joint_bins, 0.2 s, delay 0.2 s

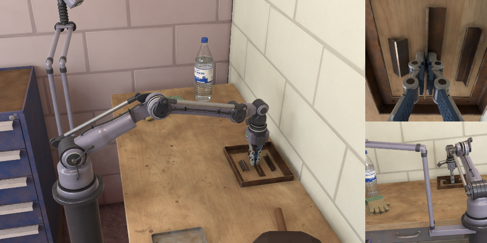R joints -8 68 105 0 90 -82, 661 86 24, 0 -1 -100, 100 -1 0, 2. Camera 126 -1167 1020, 17 84 -52, 98 -20 0

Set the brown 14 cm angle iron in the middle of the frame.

128 128 128 128 128 128 30
